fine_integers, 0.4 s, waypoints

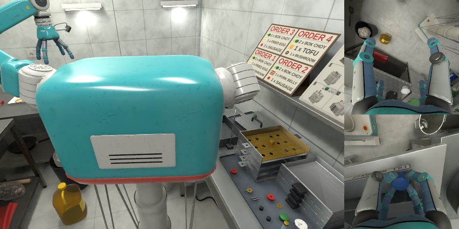R 549 -236 44, 1 -2 -100, 71 -70 2, 25, tips 0 -19 122, 17 0 121, 0 20 123, -23 0 123. L 397 417 536, 0 0 -100, 0 -100 0, 126, tips 0 73 123, 73 0 123, 0 -73 123, -73 0 123. Base. Camera -473 -88 746, 86 0 -52, -2 -100 -2
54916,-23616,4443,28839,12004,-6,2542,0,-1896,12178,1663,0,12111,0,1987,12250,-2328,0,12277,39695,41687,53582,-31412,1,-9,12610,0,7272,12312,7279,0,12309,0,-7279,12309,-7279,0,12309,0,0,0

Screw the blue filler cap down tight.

54836,-23601,4524,28960,11850,108,1119,0,1042,10038,-1842,100,9210,-100,-2116,8750,1969,100,8779,39620,41705,53568,-31418,-13,8,12610,0,7273,12311,7281,0,12308,0,-7279,12309,-7279,0,12308,-1,-7,12
